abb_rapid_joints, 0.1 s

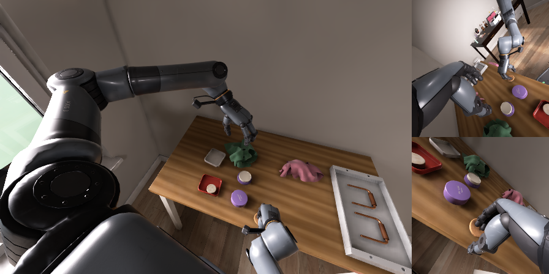R joints -9 24 -51 110 -19 -60 49, 399 -51 20, 0 0 -100, 98 18 0, 41, tips 17 1 123, 24 58 125, 6 58 125, -12 33 68. L joints 63 75 -59 107 131 -62 -68, 519 145 302, 4 -18 -98, 18 97 -17, 65, tips 16 -6 123, 27 -87 125, 6 -88 124, -13 -40 67. Torso joints 766. Camera 119 41 721, 59 35 -73, 52 -86 0
T_ROB_R: MoveAbsJ [-8.6,23.5,-51.3,110.4,-19.3,-59.9,49.3], vmax, fine, tool0;
T_ROB_R: g_MoveTo 41.0;
T_ROB_R: Set_thumb [16.6,0.5,123.4];
T_ROB_R: Set_index [24.5,58.1,125.0];
T_ROB_R: Set_middle [5.6,58.0,124.7];
T_ROB_R: Set_ring [-12.5,33.4,67.6];
T_ROB_L: MoveAbsJ [62.7,75.5,-59.3,106.6,131.2,-61.6,-68.1], vmax, fine, tool0;
T_ROB_L: g_MoveTo 65.4;
T_ROB_L: Set_thumb [16.2,-5.8,123.2];
T_ROB_L: Set_index [27.3,-87.5,124.9];
T_ROB_L: Set_middle [5.6,-87.9,124.4];
T_ROB_L: Set_ring [-13.1,-40.4,66.8];
Set_torso [765.6];

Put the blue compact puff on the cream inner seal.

T_ROB_R: MoveAbsJ [-9.3,23.8,-51.4,110.4,-20.5,-58.9,49.9], vmax, fine, tool0;
T_ROB_R: g_MoveTo 40.6;
T_ROB_R: Set_thumb [16.7,0.5,123.5];
T_ROB_R: Set_index [24.3,58.0,124.8];
T_ROB_R: Set_middle [5.6,56.9,124.0];
T_ROB_R: Set_ring [-12.8,33.3,67.6];
T_ROB_L: MoveAbsJ [62.7,75.5,-59.3,106.7,131.2,-61.6,-68.1], vmax, fine, tool0;
T_ROB_L: g_MoveTo 65.5;
T_ROB_L: Set_thumb [16.3,-5.9,123.2];
T_ROB_L: Set_index [27.1,-87.7,124.9];
T_ROB_L: Set_middle [5.6,-88.5,124.3];
T_ROB_L: Set_ring [-13.2,-40.4,66.9];
